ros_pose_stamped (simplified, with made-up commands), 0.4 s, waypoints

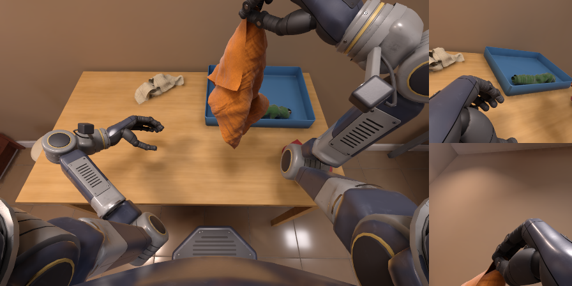R 415 -55 1367, 52 67 -54, 33 43 84, 0, tips 13 48 120, 19 54 125, 3 54 124, -13 50 122, -27 52 109. L 418 185 1010, -9 -81 -58, -99 13 -3, 58, tips 15 -10 124, 21 -83 126, 4 -83 125, -12 -84 122, -28 -87 109. Base. Head 0 60. Camera 100 0 1522, 50 0 -87, 0 -100 0
right_pose: {position: {x: 0.4153, y: -0.0552, z: 1.3668}, orientation: {x: 0.284, y: 0.830, z: 0.454, w: 0.156}}
right_gripper: {position: 0.0000}
right_thumb: {thumb_x: 0.0133, thumb_y: 0.0484, thumb_z: 0.1202}
right_index: {index_x: 0.0195, index_y: 0.0537, index_z: 0.1252}
right_middle: {middle_x: 0.0034, middle_y: 0.0537, middle_z: 0.1244}
right_ring: {ring_x: -0.0127, ring_y: 0.0500, ring_z: 0.1218}
right_little: {little_x: -0.0272, little_y: 0.0519, little_z: 0.1092}
left_pose: {position: {x: 0.4176, y: 0.1852, z: 1.0097}, orientation: {x: 0.580, y: -0.672, z: 0.315, w: 0.336}}
left_gripper: {position: 0.0576}
left_thumb: {thumb_x: 0.0149, thumb_y: -0.0105, thumb_z: 0.1245}
left_index: {index_x: 0.0208, index_y: -0.0831, index_z: 0.1255}
left_middle: {middle_x: 0.0045, middle_y: -0.0831, middle_z: 0.1252}
left_ring: {ring_x: -0.0124, ring_y: -0.0841, ring_z: 0.1215}
left_little: {little_x: -0.0278, little_y: -0.0865, little_z: 0.1092}
base: {forward: 0.0000, left: 0.0000, turn_left: 0.000}
head: {pan: 0.000, tilt: 1.045}

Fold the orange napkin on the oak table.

right_pose: {position: {x: 0.4150, y: -0.0579, z: 1.4016}, orientation: {x: 0.262, y: 0.821, z: 0.482, w: 0.157}}
right_thumb: {thumb_x: 0.0178, thumb_y: 0.0654, thumb_z: 0.1122}
right_index: {index_x: 0.0193, index_y: 0.0388, index_z: 0.1189}
right_middle: {middle_x: 0.0040, middle_y: 0.0487, middle_z: 0.1220}
right_ring: {ring_x: -0.0127, ring_y: 0.0490, ring_z: 0.1218}
right_little: {little_x: -0.0272, little_y: 0.0509, little_z: 0.1092}
left_pose: {position: {x: 0.4101, y: 0.1844, z: 1.0108}, orientation: {x: 0.592, y: -0.613, z: 0.367, w: 0.372}}
left_gripper: {position: 0.0596}
left_thumb: {thumb_x: 0.0149, thumb_y: -0.0102, thumb_z: 0.1245}
left_index: {index_x: 0.0208, index_y: -0.0841, index_z: 0.1256}
left_middle: {middle_x: 0.0045, middle_y: -0.0841, middle_z: 0.1252}
left_ring: {ring_x: -0.0124, ring_y: -0.0835, ring_z: 0.1216}
left_little: {little_x: -0.0277, little_y: -0.0865, little_z: 0.1092}
base: {forward: 0.0000, left: 0.0001, turn_left: 0.000}
